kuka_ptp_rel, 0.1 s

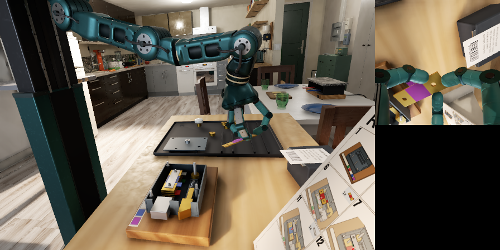R joints 10 64 29 12 -110 28, 677 -94 921, 31 -16 -94, 75 -57 34, 27, tips 0 -24 136, 14 8 134, -23 13 135. Torso joints 664. Base. Camera 698 -647 1154, -32 89 -33, 95 32 -7

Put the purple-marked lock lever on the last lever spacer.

PTP_REL {A1 1.92, A2 -1.64, A3 3.54, A4 2.98, A5 -0.51, A6 7.03}
GRIP(24.1)
